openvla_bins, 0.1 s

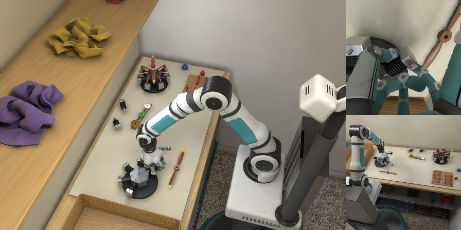R -84 249 1683, 12 67 73, 59 54 -60, 29, tips 0 -25 147, 112 -36 129, 12 17 146, -12 17 145, 20 7 93. Base. Camera 1487, 0 -67 -74

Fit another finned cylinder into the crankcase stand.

126 129 127 128 128 128 23 128 128 128 128 128 128 128 128 128 128 128 128 128 128 128 128 128 128
